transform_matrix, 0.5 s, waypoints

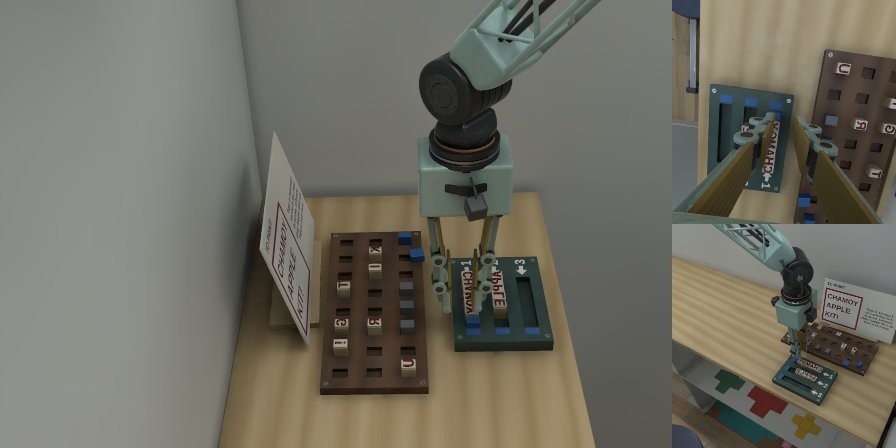R 572 564 956, -1 -1 -100, 0 100 -1, 29. Base. Camera -440 648 1850, 80 7 -60, 4 -100 -6
matrix: -1.000 0.002 -0.007 0.572 0.002 1.000 -0.006 0.564 0.007 -0.006 -1.000 0.956; gripper: 0.029
base: 0.000 0.000 0.000

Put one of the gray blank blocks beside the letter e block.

matrix: -1.000 0.002 -0.006 0.551 0.002 1.000 0.000 0.640 0.006 0.000 -1.000 0.949
